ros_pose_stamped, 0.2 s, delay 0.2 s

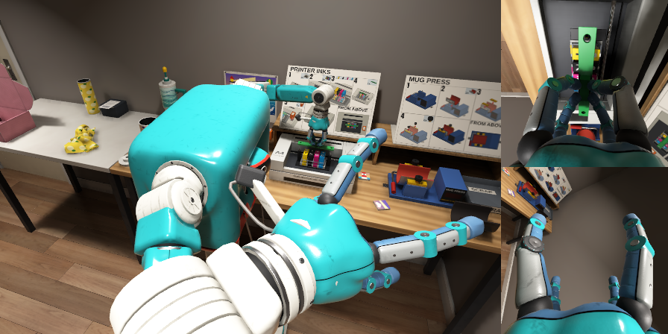R 361 -398 1456, 61 79 -10, 74 -53 41, 126, tips 0 -73 123, 72 0 123, 0 72 123, -72 0 123. L 260 502 995, 0 1 -100, -70 71 0, 17, tips 0 14 119, 15 0 120, 0 -16 121, -15 0 120. Base. Camera 296 -641 1665, -23 78 -58, 96 27 -1
right_pose: {position: {x: 0.3606, y: -0.3982, z: 1.4556}, orientation: {x: -0.582, y: -0.460, z: -0.651, w: 0.160}}
right_gripper: {position: 0.1261}
right_thumb: {thumb_x: 0.0000, thumb_y: -0.0726, thumb_z: 0.1232}
right_index: {index_x: 0.0724, index_y: 0.0000, index_z: 0.1233}
right_middle: {middle_x: 0.0000, middle_y: 0.0724, middle_z: 0.1233}
right_ring: {ring_x: -0.0724, ring_y: 0.0000, ring_z: 0.1233}
left_pose: {position: {x: 0.2596, y: 0.5015, z: 0.9955}, orientation: {x: -0.378, y: 0.926, z: 0.003, w: 0.000}}
left_gripper: {position: 0.0170}
left_thumb: {thumb_x: 0.0000, thumb_y: 0.0144, thumb_z: 0.1191}
left_index: {index_x: 0.0149, index_y: 0.0000, index_z: 0.1204}
left_middle: {middle_x: 0.0000, middle_y: -0.0160, middle_z: 0.1207}
left_ring: {ring_x: -0.0154, ring_y: 0.0000, ring_z: 0.1203}
base: {forward: 0.0000, left: 0.0000, turn_left: 0.000}

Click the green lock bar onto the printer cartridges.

right_pose: {position: {x: 0.3606, y: -0.3984, z: 1.4556}, orientation: {x: -0.581, y: -0.460, z: -0.652, w: 0.159}}
right_thumb: {thumb_x: 0.0000, thumb_y: -0.0725, thumb_z: 0.1232}
right_index: {index_x: 0.0723, index_y: 0.0000, index_z: 0.1233}
left_pose: {position: {x: 0.2585, y: 0.5014, z: 0.9930}, orientation: {x: -0.382, y: 0.924, z: 0.002, w: 0.000}}
left_gripper: {position: 0.0025}
left_thumb: {thumb_x: 0.0000, thumb_y: -0.0119, thumb_z: 0.0968}
left_index: {index_x: -0.0230, index_y: 0.0000, index_z: 0.0814}
left_middle: {middle_x: 0.0000, middle_y: 0.0229, middle_z: 0.0807}
left_ring: {ring_x: 0.0229, ring_y: 0.0000, ring_z: 0.0805}
